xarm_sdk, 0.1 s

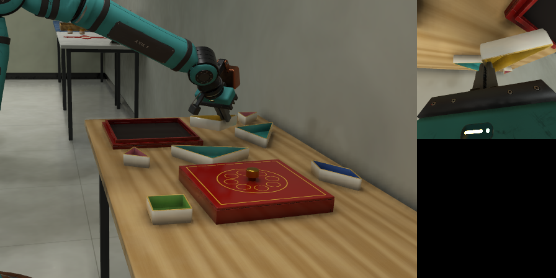R 773 -239 91, 66 6 -75, -11 99 -1, 3. Camera -533 -1137 458, 78 57 -27, 60 -80 4
arm.set_servo_cartesian([773.4, -238.6, 91.0, -179.3, 41.2, -173.4])
arm.set_gripper_position(26)

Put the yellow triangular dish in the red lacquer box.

arm.set_servo_cartesian([763.1, -191.6, 91.7, -180.1, 41.3, -152.9])
arm.set_gripper_position(0)
